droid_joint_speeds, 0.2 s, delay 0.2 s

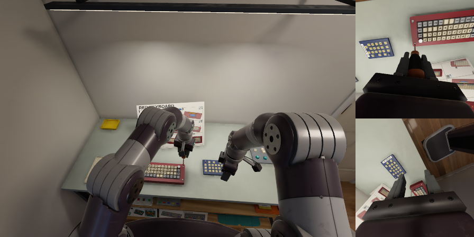R joints -1 -2 50 103 0 30 -70, 357 -183 1111, -1 0 -100, -94 33 1, 50. L joints -24 45 27 70 0 39 7, 489 0 1032, -1 0 -100, 28 96 0, 30. Torso joints 892. Base. Head 4 45. Camera 22 4 1769, 70 4 -71, 6 -100 0

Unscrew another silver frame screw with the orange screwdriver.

[0.00, 0.00, 0.00, 0.00, 0.00, 0.00, 0.00, 0.46, 0.00, 0.02, -0.01, -0.02, 0.00, 0.04, 2.18, 1.00, 0.000, 0.000, 0.000, 0.00, 0.00, 0.00]
